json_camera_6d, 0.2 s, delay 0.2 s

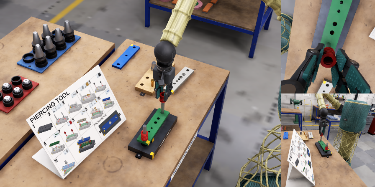R 99 1 1753, 1 73 69, -88 -32 35, 26. Base. Camera 1387, 0 -73 -68
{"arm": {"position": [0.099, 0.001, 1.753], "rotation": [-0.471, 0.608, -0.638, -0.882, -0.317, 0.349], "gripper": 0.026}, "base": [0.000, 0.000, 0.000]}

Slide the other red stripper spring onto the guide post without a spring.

{"arm": {"position": [0.099, 0.023, 1.773], "rotation": [-0.470, 0.608, -0.640, -0.883, -0.316, 0.348], "gripper": 0.000}, "base": [0.000, 0.000, 0.000]}
